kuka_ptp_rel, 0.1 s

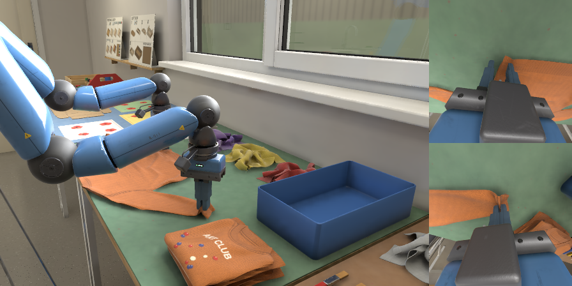R joints 15 17 94 0 -111 -55, 513 -334 812, -1 0 -100, 64 -77 0, 4. L joints -8 33 67 0 -100 8, 621 137 805, 0 0 -100, 0 -100 0, 28. Torso joints 633. Base. Camera 140 -965 1209, 51 80 -32, 84 -54 0

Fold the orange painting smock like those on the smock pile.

R: GRIP(1.5)
L: PTP_REL {A1 -0.56, A2 0.00, A3 0.14, A4 0.00, A5 -0.13, A6 0.56}
